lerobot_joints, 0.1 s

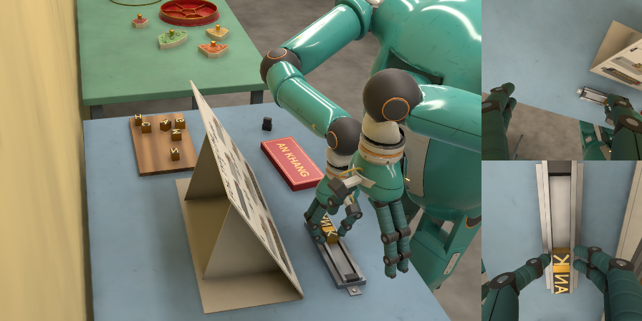R joints 84 10 -70 82 74 -92 100, 383 113 40, 0 0 -100, 97 -24 0, 31, tips 0 -24 146, 12 25 147, -12 24 147. L joints 89 68 -58 80 -85 105 -57, 516 323 254, 0 0 -100, 0 -100 0, 126, tips 0 75 145, 12 -74 147, -12 -74 147. Torso joints 485. Base. Camera 1024 789 836, -43 -70 -57, -86 50 3
{"right_j1.pos": 83.8, "right_j2.pos": 10.2, "right_j3.pos": -69.7, "right_j4.pos": 81.9, "right_j5.pos": 74.1, "right_j6.pos": -92.4, "right_j7.pos": 100.1, "right_grip.pos": 25, "right_thumb_x.pos": 0.0, "right_thumb_y.pos": -24.0, "right_thumb_z.pos": 145.6, "right_index_x.pos": 11.5, "right_index_y.pos": 24.6, "right_index_z.pos": 146.5, "right_middle_x.pos": -11.5, "right_middle_y.pos": 23.6, "right_middle_z.pos": 146.7, "left_j1.pos": 89.4, "left_j2.pos": 67.5, "left_j3.pos": -58.4, "left_j4.pos": 79.6, "left_j5.pos": -84.7, "left_j6.pos": 105.3, "left_j7.pos": -56.9, "left_grip.pos": 100, "left_thumb_x.pos": 0.0, "left_thumb_y.pos": 75.1, "left_thumb_z.pos": 145.4, "left_index_x.pos": 11.5, "left_index_y.pos": -74.0, "left_index_z.pos": 146.6, "left_middle_x.pos": -11.5, "left_middle_y.pos": -74.0, "left_middle_z.pos": 146.6, "t1.pos": 484.8, "forward.pos": 0.0, "left.pos": 0.0, "turn_left.pos": 0.0}

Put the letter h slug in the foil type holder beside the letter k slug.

{"right_j1.pos": 84.0, "right_j2.pos": 10.2, "right_j3.pos": -69.4, "right_j4.pos": 81.9, "right_j5.pos": 74.3, "right_j6.pos": -92.7, "right_j7.pos": 100.2, "right_grip.pos": 26, "right_thumb_x.pos": 0.0, "right_thumb_y.pos": -25.0, "right_thumb_z.pos": 145.6, "right_index_x.pos": 11.5, "right_index_y.pos": 25.4, "right_index_z.pos": 146.3, "right_middle_x.pos": -11.5, "right_middle_y.pos": 24.6, "right_middle_z.pos": 146.7, "left_j1.pos": 89.4, "left_j2.pos": 67.6, "left_j3.pos": -58.4, "left_j4.pos": 79.6, "left_j5.pos": -84.7, "left_j6.pos": 105.3, "left_j7.pos": -57.0, "left_grip.pos": 100, "left_thumb_x.pos": 0.0, "left_thumb_y.pos": 75.1, "left_thumb_z.pos": 145.4, "left_index_x.pos": 11.5, "left_index_y.pos": -74.0, "left_index_z.pos": 146.6, "left_middle_x.pos": -11.5, "left_middle_y.pos": -74.0, "left_middle_z.pos": 146.6, "t1.pos": 484.8, "forward.pos": -0.2, "left.pos": 0.0, "turn_left.pos": 0.0}
